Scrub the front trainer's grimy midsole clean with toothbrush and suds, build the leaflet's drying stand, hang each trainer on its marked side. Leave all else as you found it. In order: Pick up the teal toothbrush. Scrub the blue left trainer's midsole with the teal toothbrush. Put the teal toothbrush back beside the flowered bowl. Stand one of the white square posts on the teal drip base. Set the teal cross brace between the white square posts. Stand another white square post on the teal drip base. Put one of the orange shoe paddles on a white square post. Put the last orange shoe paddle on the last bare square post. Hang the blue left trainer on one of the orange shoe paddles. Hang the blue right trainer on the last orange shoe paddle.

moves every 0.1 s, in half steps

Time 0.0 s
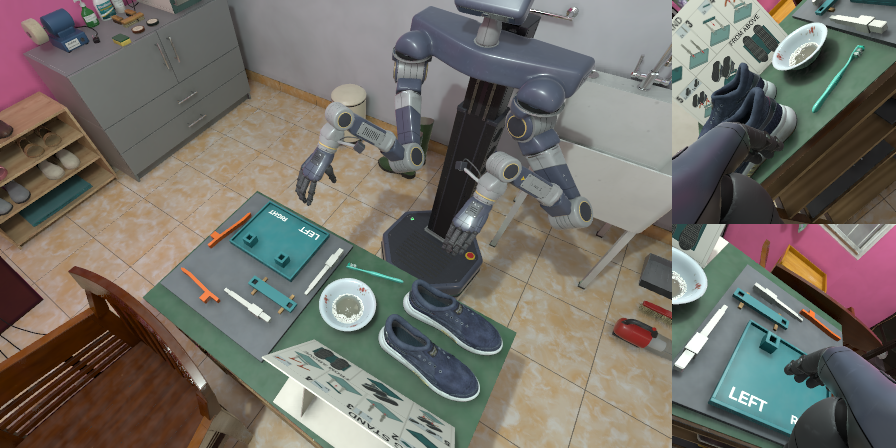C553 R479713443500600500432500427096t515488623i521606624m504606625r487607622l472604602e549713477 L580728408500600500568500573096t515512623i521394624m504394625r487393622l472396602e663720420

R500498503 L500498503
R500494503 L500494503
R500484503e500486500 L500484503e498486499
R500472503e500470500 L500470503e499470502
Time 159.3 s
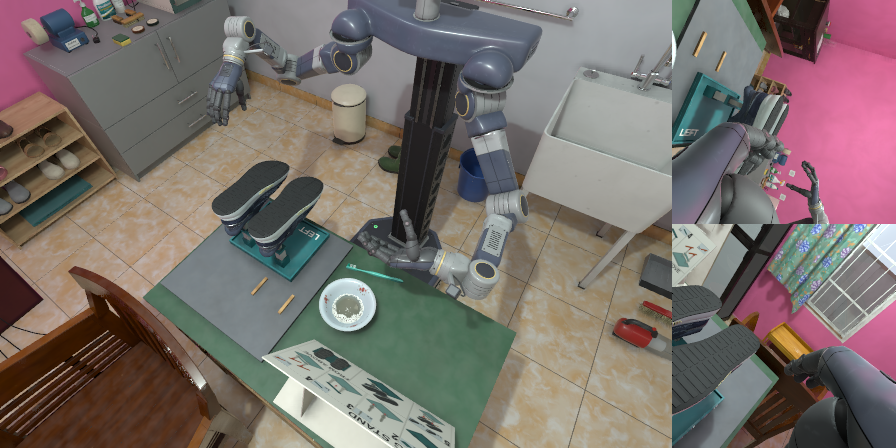C553 R416666480492597476469475408096t515488623i521606624m504606626r487607622l472605602e450681562 L520668373447443563577437509096t515511623i521395624m504394625r487394622l472397603e608698409

hold
hold
hold
hold
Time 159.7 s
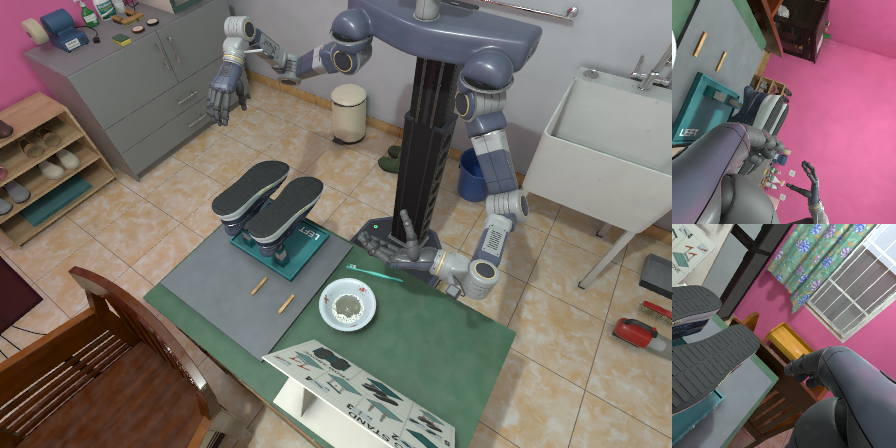C553 R416666480492597476469475408096t515488623i521606624m504606626r487607622l472605602e450681562 L520668373447443563577437509096t515511623i521395624m504394625r487394622l472397603e608698409

done
